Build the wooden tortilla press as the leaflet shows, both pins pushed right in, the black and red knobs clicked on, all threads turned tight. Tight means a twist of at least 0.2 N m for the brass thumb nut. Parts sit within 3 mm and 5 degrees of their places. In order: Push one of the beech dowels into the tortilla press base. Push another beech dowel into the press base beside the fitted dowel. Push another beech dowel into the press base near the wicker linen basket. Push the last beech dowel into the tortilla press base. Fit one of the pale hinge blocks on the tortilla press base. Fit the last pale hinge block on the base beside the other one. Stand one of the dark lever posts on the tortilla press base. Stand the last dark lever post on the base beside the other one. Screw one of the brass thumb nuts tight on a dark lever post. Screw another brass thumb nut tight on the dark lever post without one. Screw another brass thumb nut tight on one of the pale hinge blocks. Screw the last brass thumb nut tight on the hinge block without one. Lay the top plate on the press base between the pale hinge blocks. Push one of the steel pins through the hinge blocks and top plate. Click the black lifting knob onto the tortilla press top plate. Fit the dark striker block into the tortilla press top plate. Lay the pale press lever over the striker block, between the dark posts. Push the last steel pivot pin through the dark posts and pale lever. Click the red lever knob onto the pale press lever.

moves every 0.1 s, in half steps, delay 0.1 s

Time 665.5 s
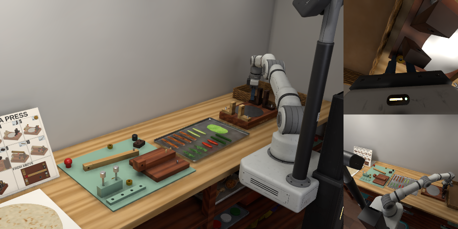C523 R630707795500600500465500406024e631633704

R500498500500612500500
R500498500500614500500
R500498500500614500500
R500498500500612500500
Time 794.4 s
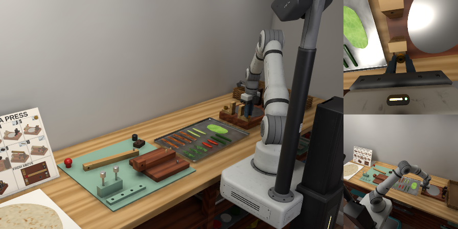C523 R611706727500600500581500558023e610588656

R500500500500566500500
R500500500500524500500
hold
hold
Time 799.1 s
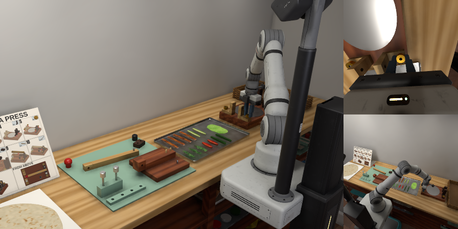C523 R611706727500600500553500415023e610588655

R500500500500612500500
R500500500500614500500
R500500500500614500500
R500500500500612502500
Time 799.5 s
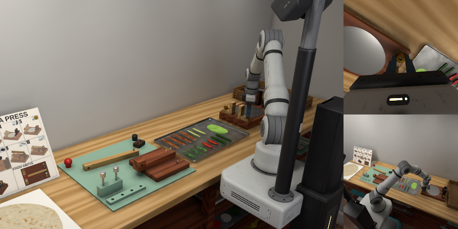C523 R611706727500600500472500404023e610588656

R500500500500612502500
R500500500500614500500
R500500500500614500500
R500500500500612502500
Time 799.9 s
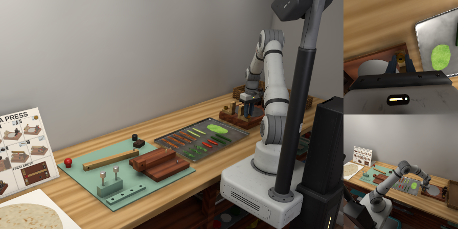C523 R611706727500600500410500457023e610588656

R500500500500612502500
R500500500500614502500
R500500500500614502500
R500500500500612502500
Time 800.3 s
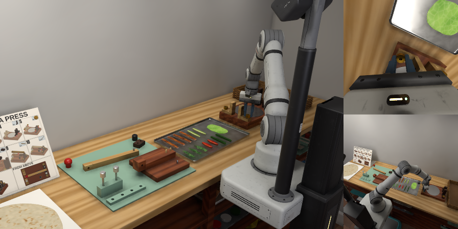C523 R611706727500600500408500539023e610588656

R500500500500612502500
R500500500502614502500
R500500500502614502500
R500500500500612500500
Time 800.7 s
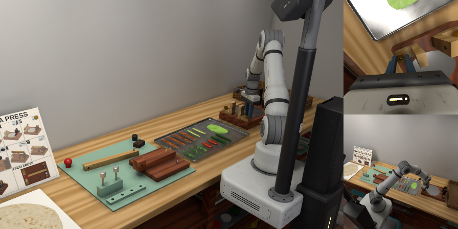C523 R611706727500600500468500595023e610588656

R500500500500612500500
R500500500500614500500
R500500500500614500500
R500500500500612500500
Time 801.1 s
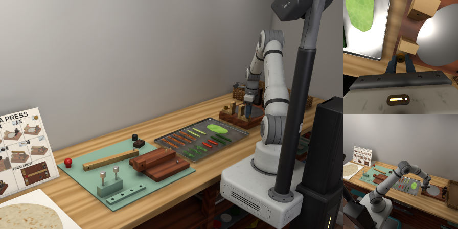C523 R611707727500600500550500587023e610588656

R500500500502612500500
R500500500502588500500
R500500500500544500500
hold
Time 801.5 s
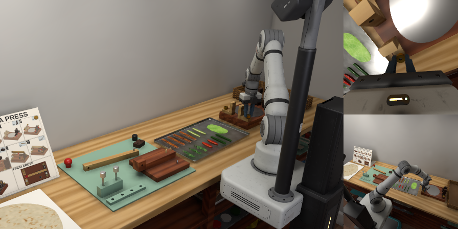C523 R611707727500600500596500527023e610588656

hold
R500500500500498500510
hold
hold
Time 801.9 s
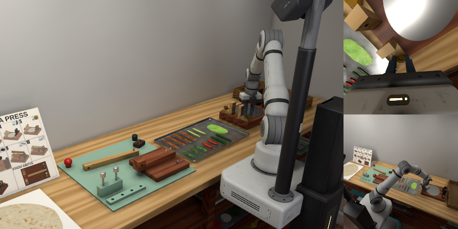C523 R611707727500600500598500522023e610588656

hold
R500500500500492500500
R500500500500454500500
R500500500500412500500
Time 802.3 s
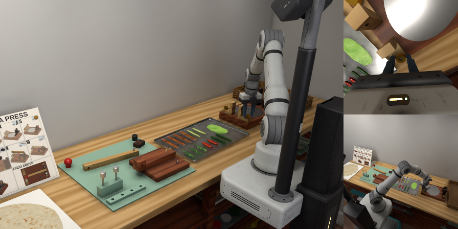C523 R611707727500600500597500525033e610588656

R500500500500392500500
R500498500500388500500
R500498500500386500500
R500500500500386500500
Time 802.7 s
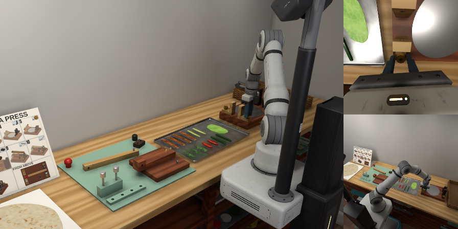C523 R611707727500600500555500583033e610588656

R500500500500388500500
R500500500500388500500
R500500500500388500500
R500500500500388500500
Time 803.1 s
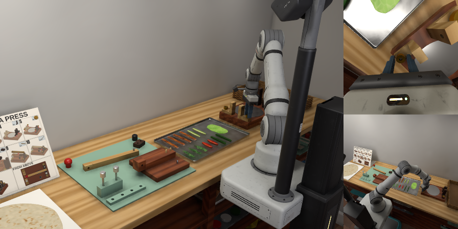C523 R611707727500600500474500597033e610588656

R500500500500386500500
R500498500500386500500
R500498500500388500500
R500500500500388500500
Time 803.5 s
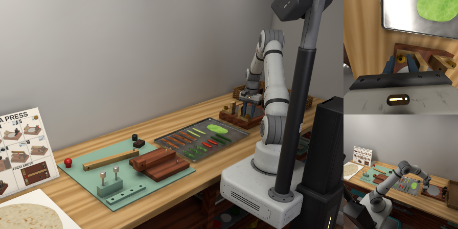C523 R611707727499600500410499545033e610588656

R500500500500388498500
R500500500500386498500
R500500498500386500500
R502500498500388500500
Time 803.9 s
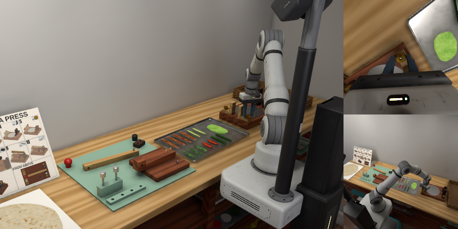C523 R611707727500600500407500463033e610588656

R502500500500388500500
R500500500500388500500
R500500500500388500500
R500498500500386500500
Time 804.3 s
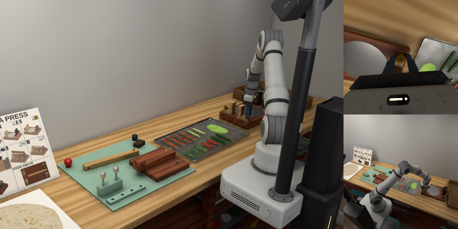C523 R611707727500600499466499406033e610588656

R500498500500386500500
R500500500502388500500
R500500500502388500500
R500500500500394500467
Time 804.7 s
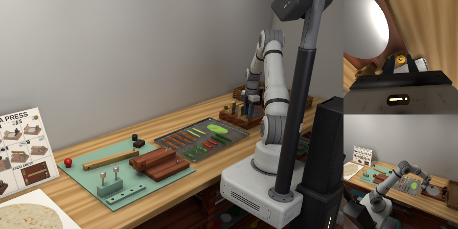C523 R611707727500600500548500412033e610588656

R500500500500434500500
R500500500500476500500
hold
hold
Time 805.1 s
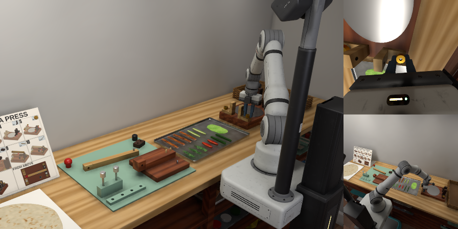C523 R611707727500600500585500447024e610588656

hold
R500498500500508500500
R500498500500548500500
R500498500500590500500
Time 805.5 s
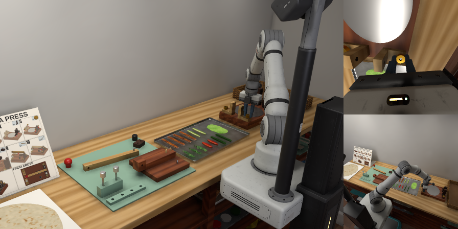C523 R611707727500600500581500442023e610588656

R500498500500608500500
R500498500500612500500
R500498500500614500500
R500498500500614500500
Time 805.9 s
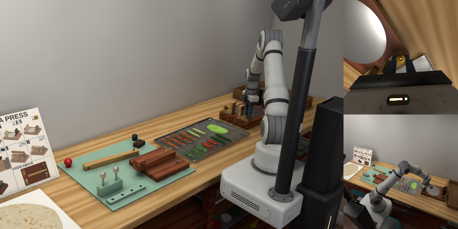C523 R611707727500600500514500401023e610588656

R500498500500612500500
R500498500500612500500
R500498500500614502500
R500498500500614502500
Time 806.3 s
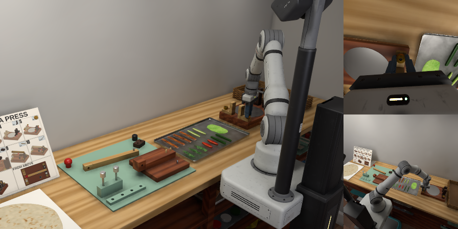C523 R611707727500600500435500424023e610588656

R500498500500612502500
R500498500500612500500
R500498500500614502500
R500498500500614502500
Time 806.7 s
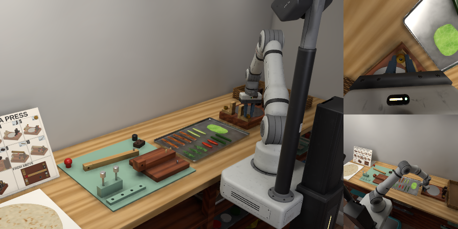C523 R611707727500600500400500498023e610588656

R500498500500612500500
R500498500500612502500
R500498500500614502500
R500498500500614500500
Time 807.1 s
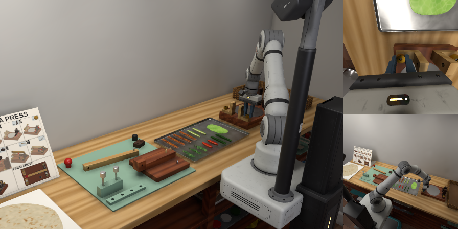C523 R611707727500600500432500573023e610588656

R500498500500612500500
R500498500502612500500
R500498500502614500500
R500498500500614500500
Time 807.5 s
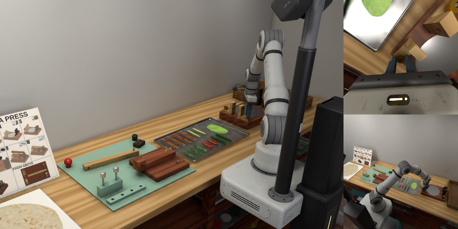C523 R611707727500600500510500599023e610588656

R500498500500612500500
R500498500502612500500
R500498500502612500500
R500498500500606500500
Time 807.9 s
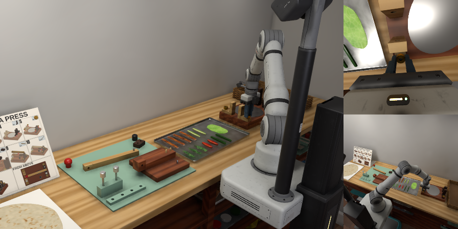C523 R611707727500600500581500559023e610588656

R500498500500566500500
R500498500500524500500
hold
hold
